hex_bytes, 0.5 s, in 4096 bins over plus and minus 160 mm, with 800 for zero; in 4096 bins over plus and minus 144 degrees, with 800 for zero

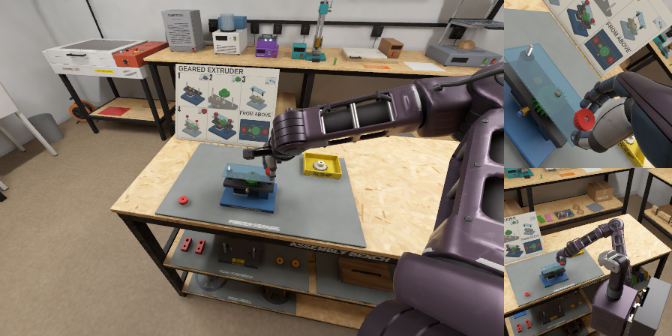R 47 365 396, 0 100 -1, -11 1 99, 31, tips 12 18 104, 20 61 105, 5 61 105, -8 34 48, -18 34 44. Base. Head -24 42. Camera 492, 0 67 75, 100 0 0

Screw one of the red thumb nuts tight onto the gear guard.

7F67F87F97FE7FC50B9CB80D80280080080080080080080080180382480C7F5827800800800800800
